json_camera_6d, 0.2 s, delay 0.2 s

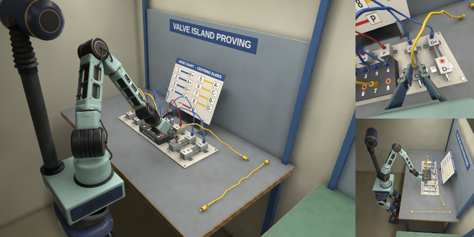R -16 97 1503, 49 46 74, 64 39 -67, 16. Base. Camera 899, 2 -88 -48
{"arm": {"position": [-0.016, 0.097, 1.503], "rotation": [0.595, -0.797, 0.104, 0.636, 0.388, -0.667], "gripper": 0.016}, "base": [0.000, 0.000, 0.000]}

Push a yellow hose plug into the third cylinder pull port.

{"arm": {"position": [-0.016, 0.108, 1.509], "rotation": [0.597, -0.795, 0.108, 0.636, 0.387, -0.667], "gripper": 0.000}, "base": [0.000, 0.000, 0.000]}
